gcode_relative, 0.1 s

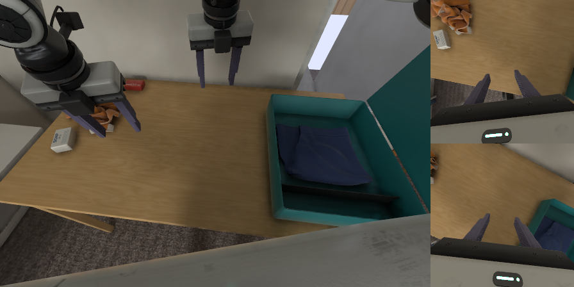R 568 -79 1028, 20 0 -98, 2 -100 1, 71. L 444 176 1009, 20 1 -98, 7 -100 0, 70. Base. Head -9 54. Camera 142 -10 1327, 57 -9 -81, -15 -99 0

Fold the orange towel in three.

T1 G91 G1 X-0.3 Y-0.4 Z0.9
T2 G91 G1 X0.8 Y-0.7 Z-0.1
M100 (base) 0.0 0.0 0.5
